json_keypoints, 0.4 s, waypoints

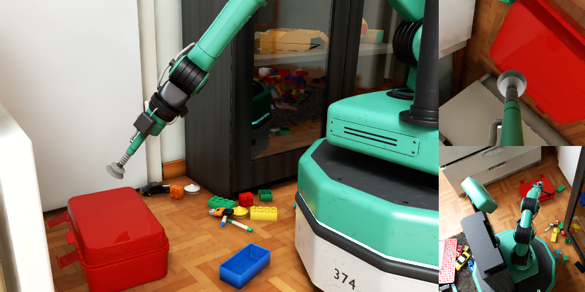R 453 515 194, 36 50 -79, -70 -41 -58, 40. Camera -382 798 548, 78 -53 -33, -56 -83 0
{"arm": {"points": [410.2, 454.5, 288.0, 474.4, 527.1, 211.1, 432.2, 502.6, 176.2]}}

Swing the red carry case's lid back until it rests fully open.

{"arm": {"points": [383.5, 544.8, 302.6, 391.0, 643.6, 228.6, 370.1, 600.2, 192.9]}}
